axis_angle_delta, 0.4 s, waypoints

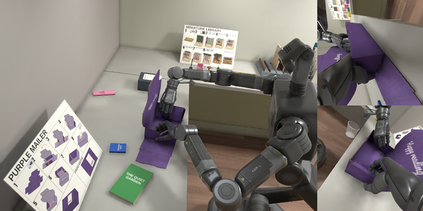R 599 -76 814, 1 0 -100, -5 100 0, 42, tips 15 20 124, 21 77 126, 4 77 126, -13 74 122, -27 76 109. L 596 138 806, 75 9 -65, -6 100 7, 0, tips 16 -39 124, 21 -52 125, 4 -51 125, -11 -49 119, -28 -48 108. Base. Camera 367 1104 1658, 20 -81 -56, -95 -30 9

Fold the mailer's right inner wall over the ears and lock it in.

right position: 0.9 -0.4 -1.0; rotation: 0.01 -1.00 0.04 6.0; gripper: 3.6; thumb: 0.0 0.6 0.0; index: 0.0 0.0 0.0; middle: 0.0 0.0 0.0; ring: 0.0 0.0 0.0; little: 0.0 -0.8 0.0
left position: 0.2 0.1 0.0; rotation: -0.60 -0.71 0.36 0.4; gripper: 0.1; thumb: 0.6 -2.4 -1.0; index: -0.2 1.0 -0.4; middle: 0.1 0.6 -0.3; ring: 0.0 0.4 -0.2; little: 0.2 0.2 -0.1
base: 0.0 0.0 0.0
